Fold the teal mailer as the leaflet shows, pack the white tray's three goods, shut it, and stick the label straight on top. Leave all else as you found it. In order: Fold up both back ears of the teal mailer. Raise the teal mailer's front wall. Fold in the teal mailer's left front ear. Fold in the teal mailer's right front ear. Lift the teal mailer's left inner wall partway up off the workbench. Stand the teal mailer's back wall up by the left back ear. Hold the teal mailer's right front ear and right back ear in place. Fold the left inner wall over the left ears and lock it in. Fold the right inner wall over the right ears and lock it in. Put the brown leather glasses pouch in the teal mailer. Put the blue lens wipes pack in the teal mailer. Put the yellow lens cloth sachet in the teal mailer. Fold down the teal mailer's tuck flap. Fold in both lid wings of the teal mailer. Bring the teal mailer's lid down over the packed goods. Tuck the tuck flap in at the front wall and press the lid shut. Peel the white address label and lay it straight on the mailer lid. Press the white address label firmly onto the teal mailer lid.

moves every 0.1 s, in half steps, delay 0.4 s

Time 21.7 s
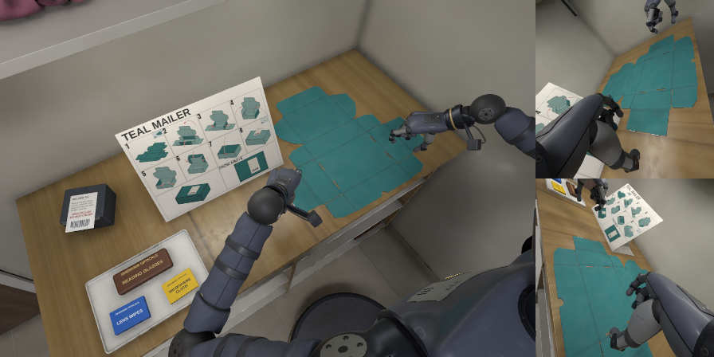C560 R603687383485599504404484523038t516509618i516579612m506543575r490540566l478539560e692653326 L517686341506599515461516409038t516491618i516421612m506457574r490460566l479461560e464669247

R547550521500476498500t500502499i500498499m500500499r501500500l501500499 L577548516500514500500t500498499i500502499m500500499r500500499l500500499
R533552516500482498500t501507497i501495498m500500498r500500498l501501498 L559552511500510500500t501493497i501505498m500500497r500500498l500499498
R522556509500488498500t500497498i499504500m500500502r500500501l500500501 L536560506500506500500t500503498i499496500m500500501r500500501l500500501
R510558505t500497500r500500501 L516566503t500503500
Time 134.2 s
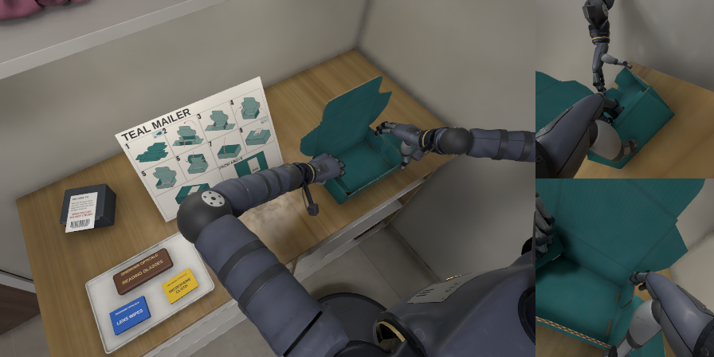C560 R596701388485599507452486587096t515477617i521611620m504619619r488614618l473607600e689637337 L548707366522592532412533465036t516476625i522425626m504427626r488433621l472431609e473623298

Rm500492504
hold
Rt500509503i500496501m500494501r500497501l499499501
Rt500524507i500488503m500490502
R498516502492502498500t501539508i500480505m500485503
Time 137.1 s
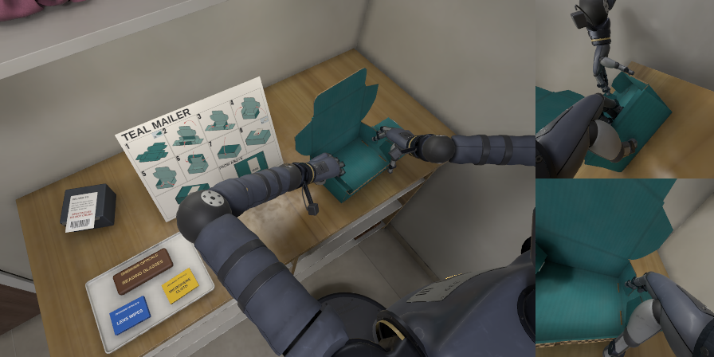C560 R591702387488599509477489597096t515484621i521605625m504610624r488610620l472607600e682642342 L548707367522592532413534465035t516476624i521424626m504428625r488434621l472431609e472623298

R514454497502488498500r500501500
R516468499502478498500
R518478503504470498500
R522486503506466498500 Lt500492498
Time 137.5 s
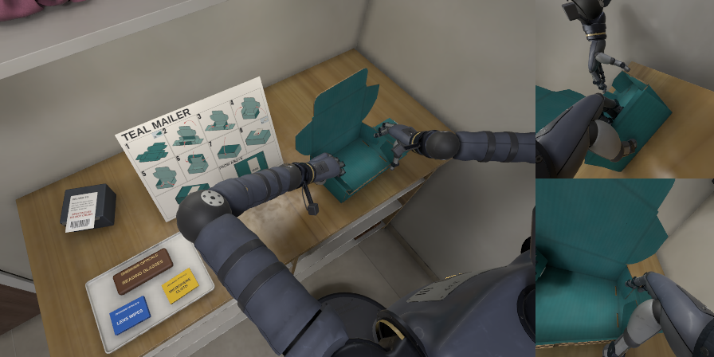C560 R592696386488599509477489597096t516484620i521606624m504611623r488610619l472606601e683640342 L548707367523592532413534465035t515476625i521424626m504428625r488434621l472431609e472623298

R524488503506464496500
R522490503504464496500
R522490505504464498500
R522494503506464498500 L500500500500502500500
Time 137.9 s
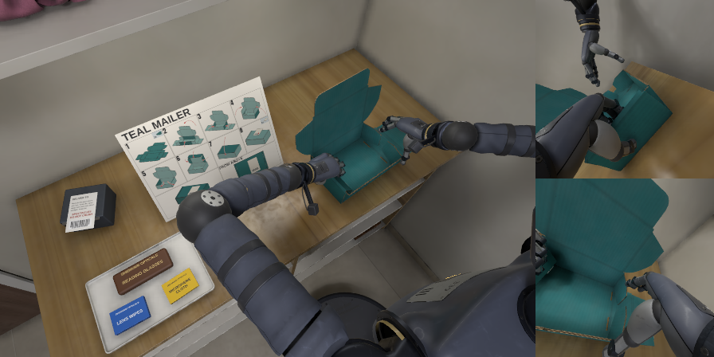C560 R596690386488599509460486591096t515483621i521606624m504611623r488611619l473606601e688635339 L548707367522592532413534465035t515476625i521425626m504428625r488434621l472431609e472623298

R520496503506464498500 L500500500500504500500
R518500501504464500500 L500500500500506500500
R518504501504464502500 L500500500500508500500
R516506503504464504500 L500500500500508502500
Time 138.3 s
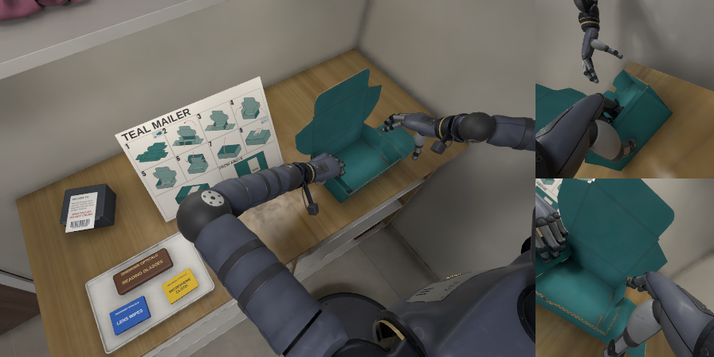C560 R600688387487599510437484576096t515483621i521606624m504611623r488611619l473606601e695629333 L548707367523592532413534465035t515476624i522425626m504428625r488434621l472431609e472623298

R514506503504464508500 L498500500500510502500
R514508501501464512500 L500500500500510500500
R512512501501466512500 L500500500500510500500
R510512501501466512500 L500500500500510500500
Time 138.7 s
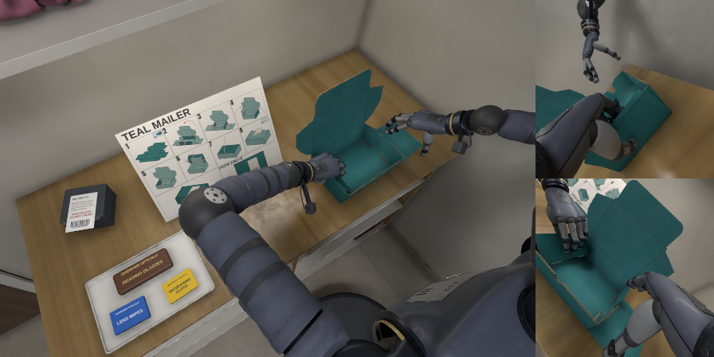C560 R604688388484598509419481555096t515483621i521606624m504611623r488611619l473606601e698626330 L548707367524592531411534469035t516476624i522424626m504428625r488434621l472431609e473622299

R510512501501464512500 L500500500500510500500
R508512498501464512500e487518513 L498500502500510500500
R508514498501464512500e483514519 L500500500500508500500
R508516500503464512500e479522521 L500500500500506500500
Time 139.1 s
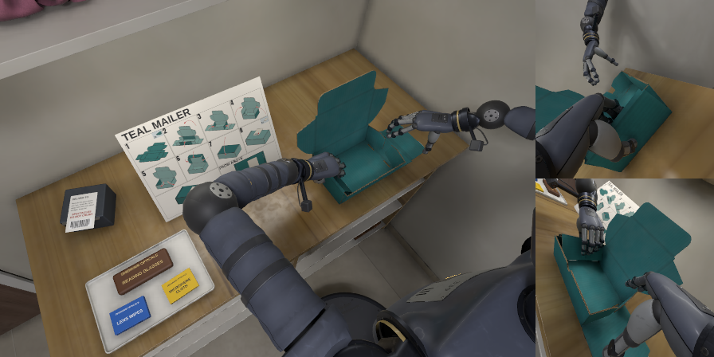C560 R607690388474596506409474533096t515483621i521606624m504611623r488611619l473606601e698627329 L548707367526592529409533475035t516476624i521424626m504428625r488434621l472431609e475620300

R510516503503464512500e477526521
R510516501501466510500
R508516500501466510500
R508516500501464512500
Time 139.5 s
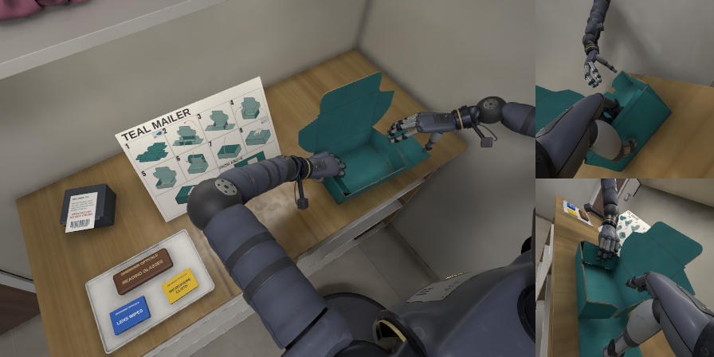C560 R609693388465594498407465507096t515483621i521606624m504611623r488611619l473606601e696630331 L548707367528592527408534481035t516476624i522424626m504428625r488434621l472431609e477620302

R508516500501466512500 L500500500500502500500
R506512500502476506500
R502506500500490502500
R500500500500498500500
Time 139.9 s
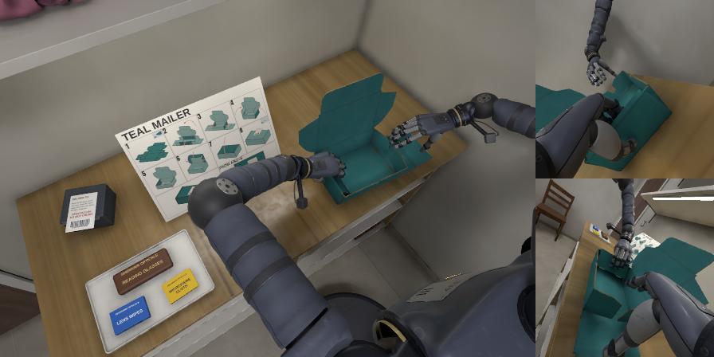C560 R610696388458590490411457483096t515483621i521606624m504611623r488611619l473606601e690636336 L548707367528592527408534482034t516476624i522424626m504428625r488434621l472431609e477620302

hold
hold
hold
hold
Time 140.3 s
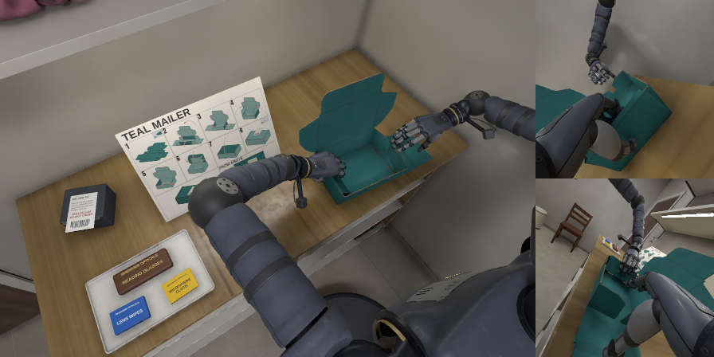C560 R611698388456588484417453470096t515483621i521606624m504611623r488611619l473606601e684641341 L548707367528592527408534482034t516476624i522424626m504428625r488434621l472431609e478620302

L498498498
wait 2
Rl499503498
Rt509506502i500507497m500501500
Rt540530501i502519490m500507499r500504499
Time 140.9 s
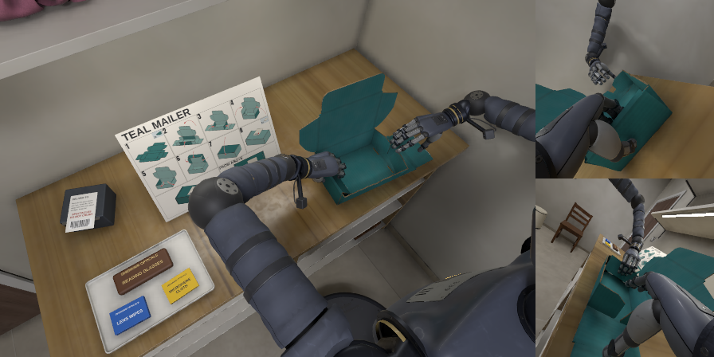C560 R611698388456588484417453470096t515483621i521606624m504611623r488611619l473606601e684641341 L548707367528592527408534482034t516476624i522425626m504428625r488434621l472431609e477620302

Rt559562487i504525485m500521495r498512495l496507495
Rt550588467i505532475m500531488r497520490l493508493
Rt508593453i504520483m500530485r496523485l490513487
Rt484566463m500520487l492509490
Rt477533482i501505495m500510492r498510492 Lt501492498m500502499
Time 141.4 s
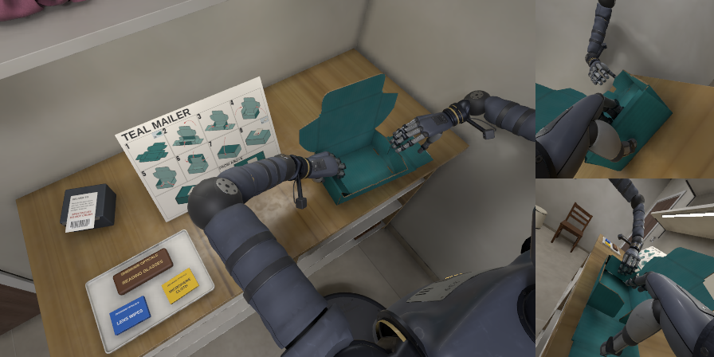C560 R611698388456588484417453470096t527490623i521612622m504613623r488612619l472607600e684641340 L548707367528592527408534482034t515476624i522425626m504428625r488434621l472431609e477620302

Rt488510495i501504495m500506494r499507493l497504495
Rt493504499r499506495
Ri500500499r499504496 L492500496
Ri500504495 L480500491
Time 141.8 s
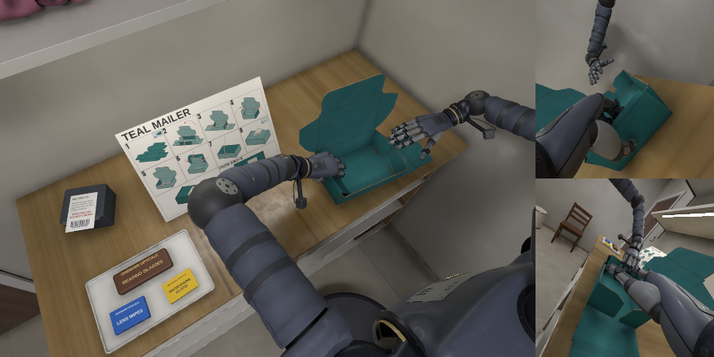C560 R611698388456588484417453470035t571592580i526638604m504647608r484636605l463617592e684641341 L548707367528592527408534482034t515476624i522425626m504428625r488434621l472431609e477620302

R486502493500498500500r500500499l499503497 L469500486
R467506486500496502500 L463500484
R453510483498494504500t501500500 L457500484
R451512483498492504500l500502497 L455500482
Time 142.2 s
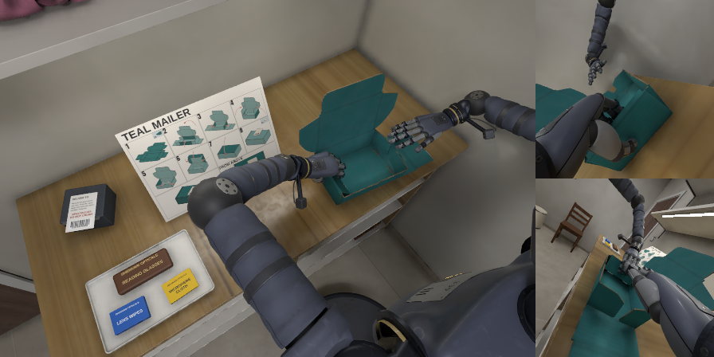C560 R611698388456588484417453470028t557603575i526639603m504653602r482645598l461619590e684641341 L547707366528592527408534482034t516476624i522425626m504429625r488434621l472431609e477620302

R453512483500494502500l500502497 L453500479e469498472
R455510484500494502500t498501500 L453500479e468502468
R455510482498494502500t499500500l499503496 L453500479e470502468
R453508483498494504500 L453500479
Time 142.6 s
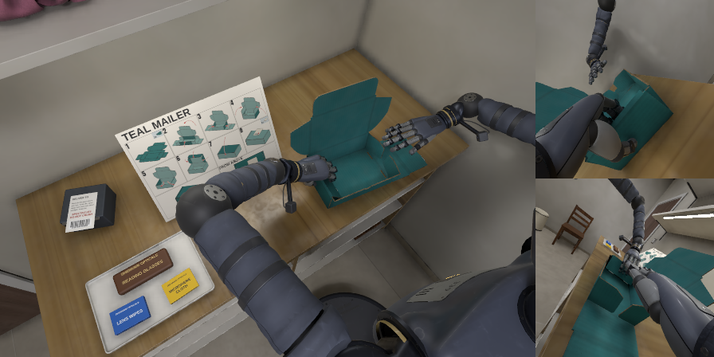C560 R605699385455588482418452468028t556604575i526641601m504653602r482644597l460622587e682643342 L539707363528592527408534482034t516475624i522425626m504429625r488434621l472431609e472619298

R453510483500494504500 L455500482
R453512483500494504500l500501498 L459500484
R453510483498494502500i500499500 L463498486
R455510486498494502500i501503496 L469498488
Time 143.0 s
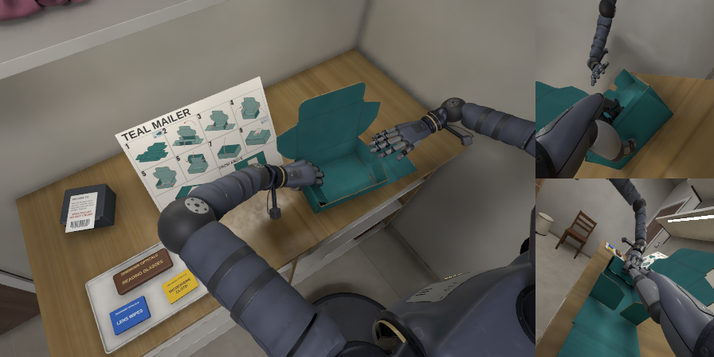C560 R595702382455587479421450465028t556604574i526641601m504653602r482645597l461621587e678646344 L529707359528592527407534482034t516475624i522425626m504429625r488434621l472431609e466619291

R469506488500496502500l499503496e482510505 L480500491e481518473
Rl499503496e492506500
R498500498
Ri500503496
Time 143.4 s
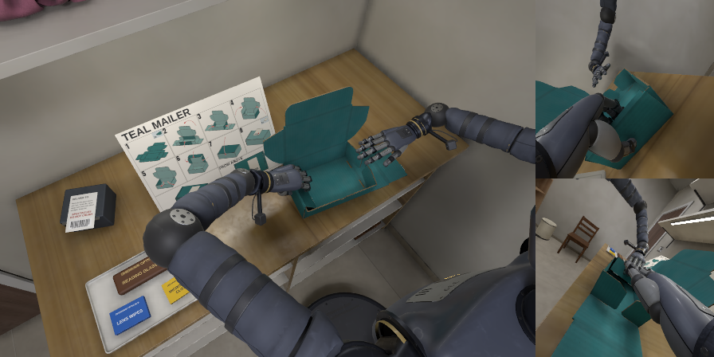C560 R585704378454585476424448462028t556604574i526640601m504653602r482645597l461622587e672650346 L520707355528592527408534482033t516475624i522425626m504429625r488434621l472431609e462618286

Rl500501498
Ri500499500
R500504500i500503496
R504516500l499503497
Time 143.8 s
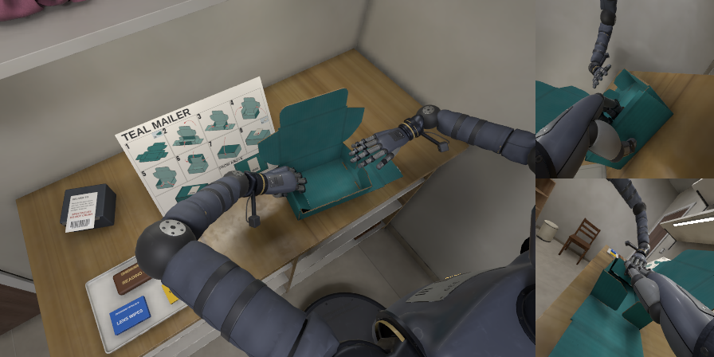C560 R581705376454585475425447460028t556604574i527641601m504653602r482645597l460622586e669652346 L517707354528592527407534482033t516475624i522425626m504429625r488434621l472431609e460621283

R508528498
R510534501
R508534500i500499500l500500499
R502528498i500503496l500499501
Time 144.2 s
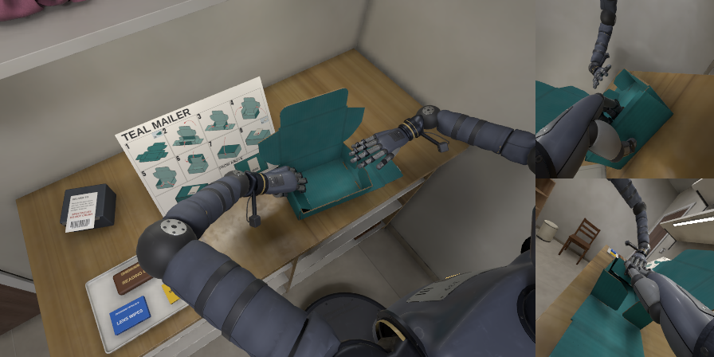C560 R581705377453585475425447460027t556604574i526639603m504653602r482645597l461621587e669652346 L518707354528592527407534482033t516475624i522425626m504429625r488434621l472431609e460621283

R500524498
R500522500
R502518500
Ri501501497
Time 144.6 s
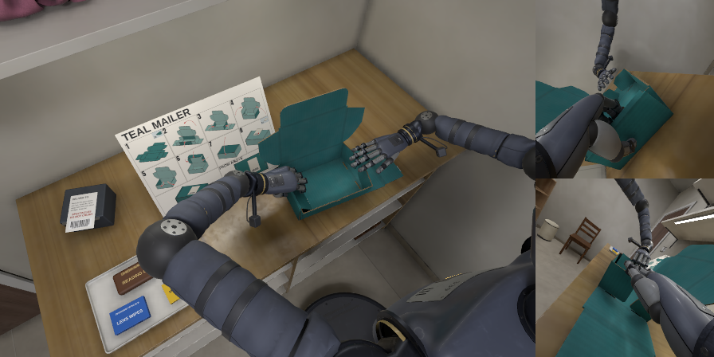C560 R582712377453585475425447460028t556604574i526640601m504653602r482645597l460624584e667655346 L518707354528592527407534482033t516475624i522425626m504429625r488434621l472431609e460621283

hold
Ri502500499
Ri502500498 Lt502493499i499505499m500501500
R500508498i502500498l500498502 Lt501495499i499503499
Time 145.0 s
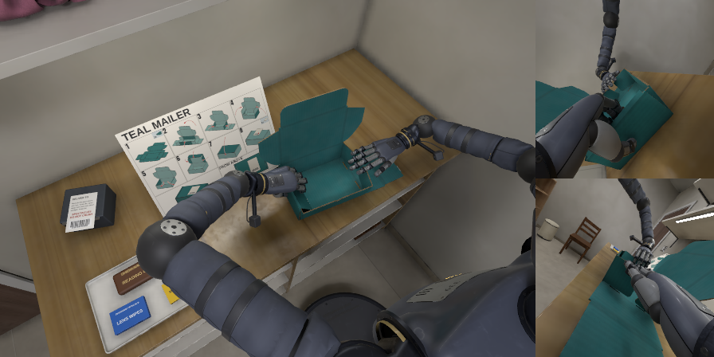C560 R582716377453584475425446460030t556604574i526643597m504653602r482645597l460624584e666657345 L518707354528592527407534482033t516475624i522425626m504429625r488434621l472431609e460621283

R498512498i501497502 L500500502500496502500t500499500i500501500m500501500
R494516498i501497502 L500498502500492502500t500501500i501499500m500499500r500499500l500499500
R490518495i502499498l500498502 L500498502500490500500t500502500i501498500m500498500r500498500l500498500
R486518491i503500497 L500500504500488500500
R483516489i504499498 L500502504500488502500
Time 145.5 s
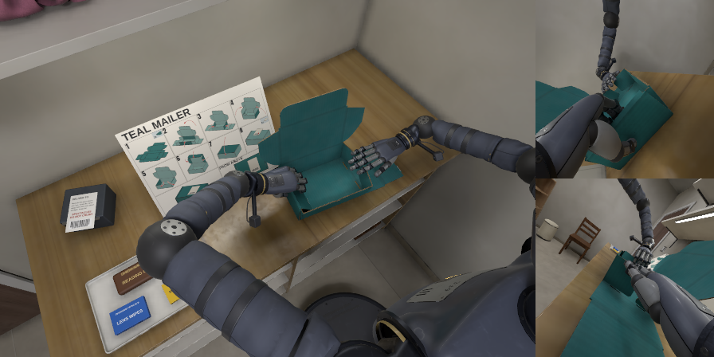C560 R582716377452584475426446461030t556604574i526644596m504653602r482645597l460624584e666658345 L518707354528592527407533482033t516475624i521425625m504429625r488434621l472431609e460621283

R481514489i503500497l499495506 L502502504500488502500
R480512491i501499500l499494507 L500502506500488502500t500499500
R482512493498500496500i499499502 L500502504500490500500
R482512495t499501500i498501502l498494508
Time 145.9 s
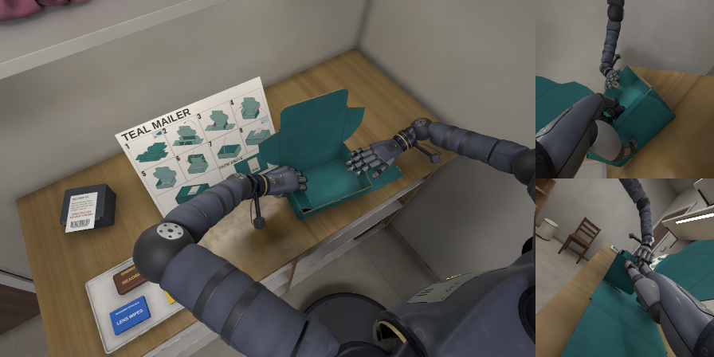C560 R580718376452584475426446460030t556604574i527644595m504653602r482645597l461626581e664659345 L518706354525592529409533475038t516477624i522423625m504426625r488431621l472429609e459620282

R486514495i498501503l498494508 L500502502i500502500
R492514498 Lt500498499
Rt499500500i499497505l498492508
Rt500500499i500496505l498492508 Lt500497499i500502500r500502500
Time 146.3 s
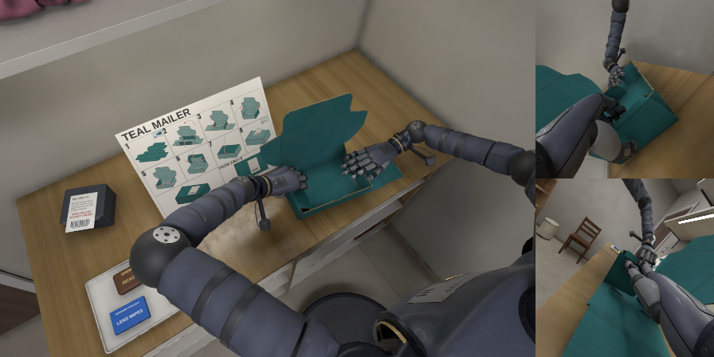C560 R576718374452584476427446459030t556604574i528643594m504653602r482645597l461625582e663660345 L518706355522592531411532468039t515478624i522423625m504426625r488431621l472429609e458620280

Rt500501499i500495506l497492508
Rt499501498i501495507l497494506 Lt501496500
Rt499502498i501495506l496494506 Lm500501500
Rt498502498i502495506 L500502502i499502501r500501499
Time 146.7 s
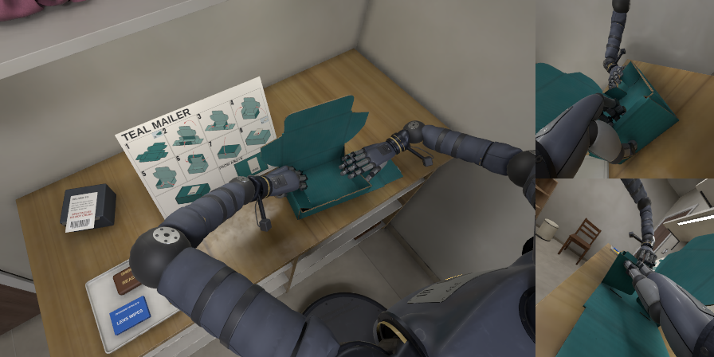C560 R574718373451583475427445459033t556603575i526648591m504653602r482645597l461624584e662661345 L518706355522592531411532468039t515479624i522424625m504426625r488431621l472429609e458620280

Rl497493506 L500502504
Ri502494506 Lt501496499i499502500
Rl498493507
Rt497502499i502494507l498493507 Lt501495499
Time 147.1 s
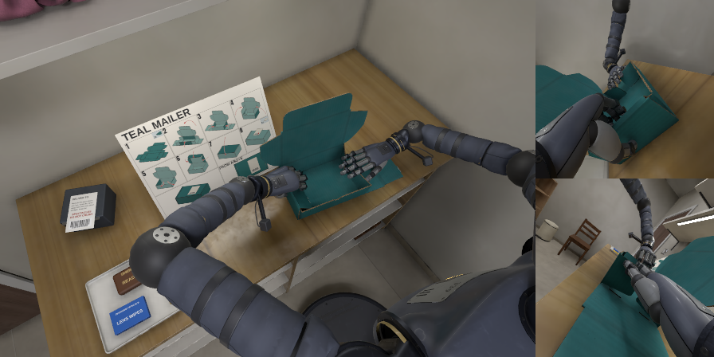C560 R574718374450583475428445459032t557603575i526646594m504653602r482645597l460624584e661661345 L518706355522592531411532468038t515478624i522425625m504427625r488432621l472429609e458620280

Ri501494506
R498518502498498492500i501495506 Lr500501500
R496520506500492492500t498501499i501494506
R494520508502490494500i502494506l498492508 Lt502495500
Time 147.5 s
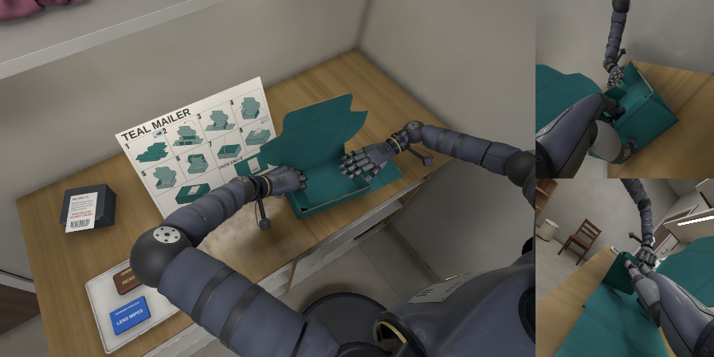C560 R574718373451583475428445459030t557604574i526643596m504653602r482645597l460623584e661661345 L518706355522592531411532468037t515478624i522425626m504427625r487432621l472429609e458620280

R494520508500490494500t498501499i502494506 Li501501500
R496520506500490492500t496501500i502496504 L502502502t502495500r500501500
R498520506500490492500 Li501501499
R500520504500494494500i503498503 Lt501494499
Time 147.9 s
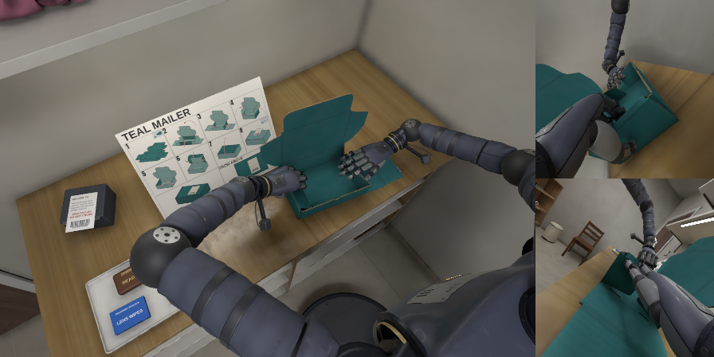C560 R573718374452583474430445455029t556604574i526642597m504653602r482645597l460623584e659661346 L518706355522592531411532468037t515478624i521425626m504427625r487432621l472429609e458620280

Rt496501501
R506518500i503498503l500493508
Rt496501501 Li499501500
Rt497501501 Lr501501500
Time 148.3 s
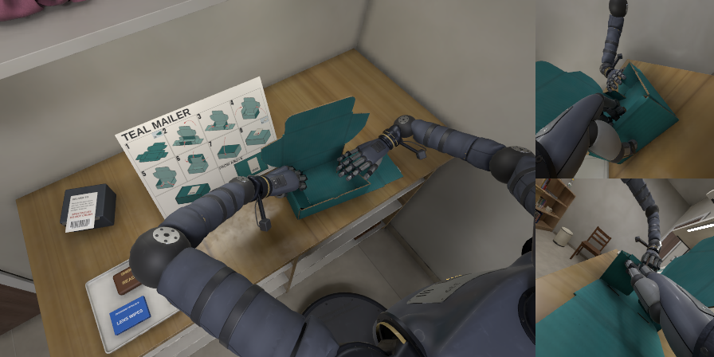C560 R572719375454584471434445448027t555605573i526641599m504653602r482645597l459623585e652661349 L518706355522592531411532468036t516477624i522425626m504427625r487432621l472429609e458620280

Rt498500501l500494506
Rt500500501i504497504l500493507 Lt502495499
Lt501497499i499500500m500502500r500500501l500498500
R506520500t501500501i504497504 L500506504496498506500t500492499i499504500m500501500r499501500l501500500
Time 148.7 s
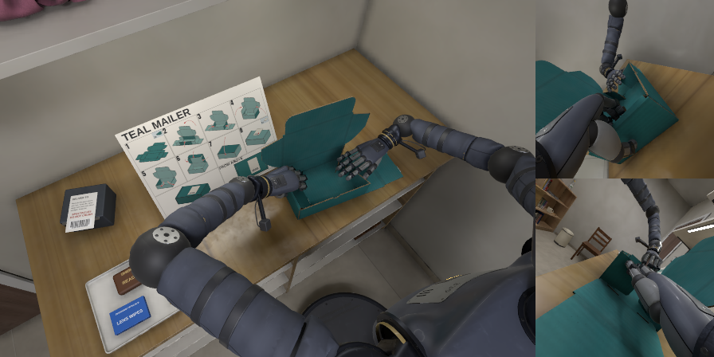C560 R572719375453584471434445448028t553605574i526643597m504653602r482645597l459623585e651661349 L518706355522592531411532468036t515477624i522425625m504427625r487432621l472429609e458620280

R508520500 L498512506493498514500t501481495i499510498m500504499r499502499
R510520501i504496504 L500516508493498518500t503471491i499515497m500507498r500503499l500501500
Rt501500500 L501518510493498518500t503475492r500503499
R508520498i503496504 L505516510493496516500t503485496i500509498m500505499r501505499l500502500
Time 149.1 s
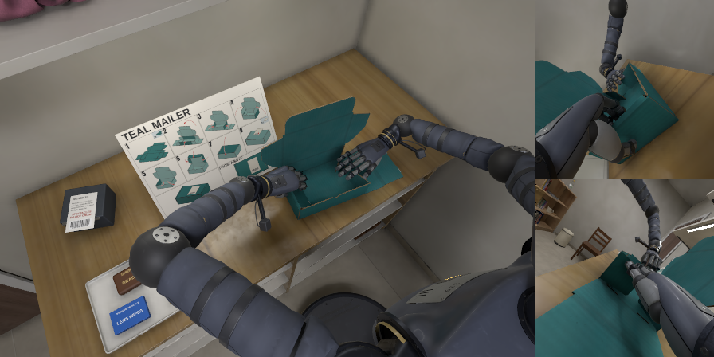C560 R571718376454584471434445448030t554605575i526645596m504653602r482645597l460623586e651661349 L518707355522593531411532468036t515477624i521425625m504427625r488431622l472428609e458620280

Ri502495505 L506514508495496512500t502496500i500503500m500502501r500501500l500504500
Ri502496503 L506514504496498508500t501503502i500499501m500500501
Rt499500500i502495504l500495504 Lt501505502i500497501m500498501
Ri503496503 Lt501506502i500497501r500499501
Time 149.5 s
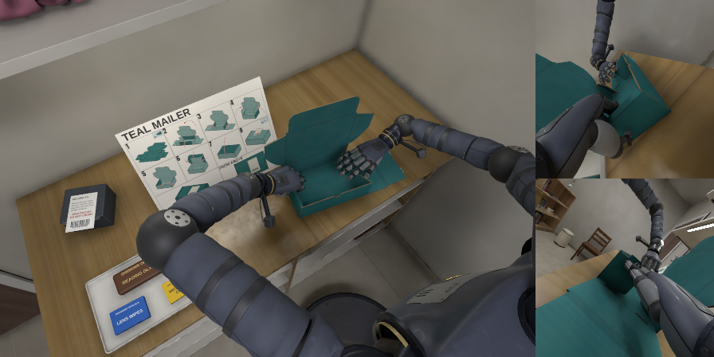C560 R572719376454584470434445449030t557603574i528644597m504653602r482645597l460621587e651661349 L517710356510596526408519465010t515460620i520436623m504434623r488434621l472429609e461615285

Rt497501500i503495504l500498501 Lt500502501i500499500m500500501l500502500
Ri503496502l501499501 Lt500502501
Ri502496503l501499500 Li501500500l500502500
Rt497501500i502498500l501500500 L496502502t500509501i501497501m500497500r500496500l500493500
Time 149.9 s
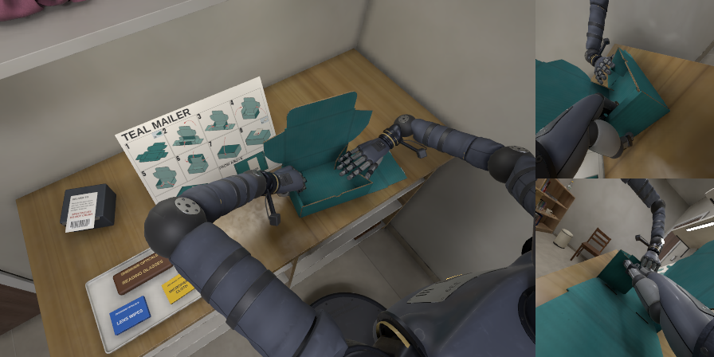C560 R573719376454583470434445450030t557603574i527644597m504653602r482645597l460618590e651661349 L518711356505597524408514463016t515465622i521434624m504434624r488434621l472433609e464612289

Ri502498500l500499500 L496502502i500496501m500496500
Ri502497501 Lm500496500r500497500l500493500
Rt497501501i502498501l500498502 Ll500498500
Rl500499502
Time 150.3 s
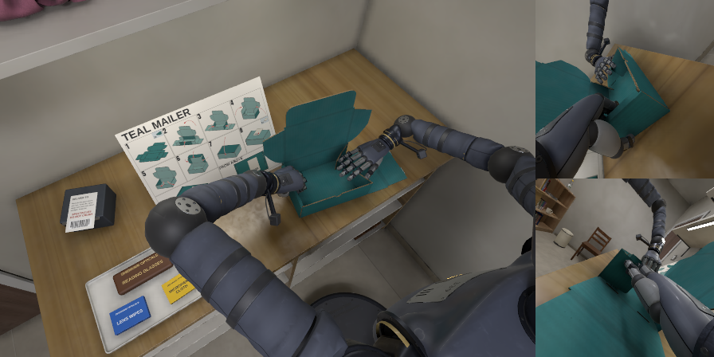C560 R573720376454584470433445449029t556604574i527642598m504653602r482645597l461620587e651661349 L518711356505597524408514463020t515468624i521433625m504433625r488433622l472434609e465613289

R500500500500500500500t498500501i501501500
Ri501499502 Li500501500m500501500
Rt499500501l499500500
Ri500498503l499501499 Lm500502500
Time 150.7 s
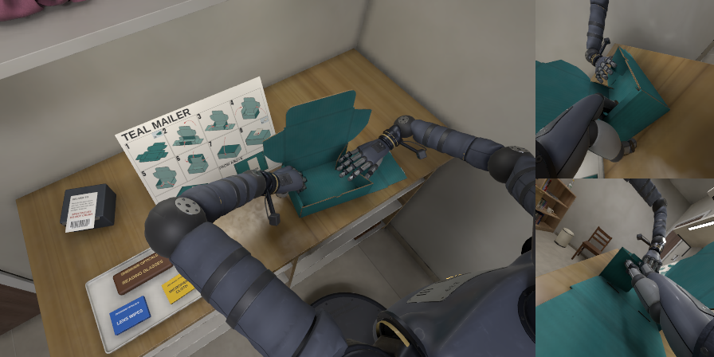C560 R573720376455584470433446449028t555604574i528641596m504653602r482645597l461621586e651661349 L517711356505597524408514463032t515476624i521429626m504428625r488429622l472427609e464613289

Ri499498503 Li500502500r500501499
R498506500l500502498 L500502500
R498510500502500496500t501500500i499498504 L502502500500502500500
R498510500i500499503 L502502500
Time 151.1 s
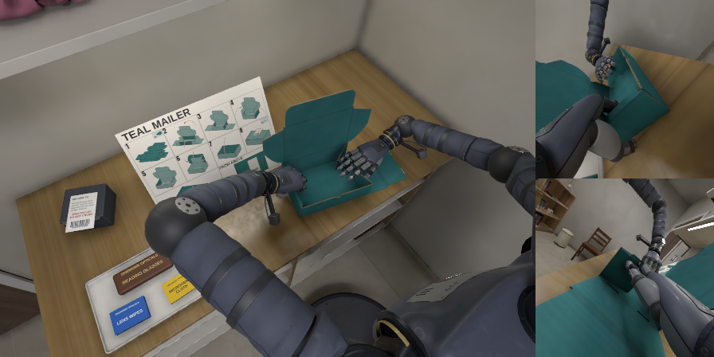C560 R573720376454584470433445449029t555604575i528642596m504653602r482645597l461621587e651661349 L517711357505597524408514463032t515476624i521429626m504429625r488429622l472427610e464613289

Rt501500500i500497504l499500499 L500502500500502500500r500500501
Ri501497504 Li501501499
Ri501496505 Lm500501499
R500500500500500500500l499500501
